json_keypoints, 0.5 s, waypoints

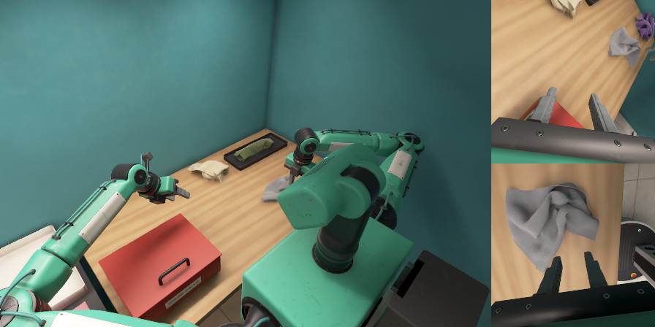R 383 -359 111, 4 -1 -100, -100 -9 -4, 35. L 564 44 178, 0 -65 -76, -76 -49 42, 51. Base. Camera -63 374 841, 56 -56 -61, -69 -72 3
{"right": {"points": [377.8, -357.2, 230.4, 410.3, -356.6, 111.7, 355.5, -361.2, 109.4]}, "left": {"points": [563.7, 122.1, 269.5, 537.1, 27.0, 192.7, 591.3, 62.0, 163.3]}, "base": [0.0, 0.0, 0.000]}

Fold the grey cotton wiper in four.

{"right": {"points": [364.7, -371.1, 157.2, 391.9, -379.3, 37.4, 338.7, -365.2, 37.0]}, "left": {"points": [563.7, 122.0, 269.4, 537.0, 26.9, 192.7, 591.2, 61.9, 163.2]}}
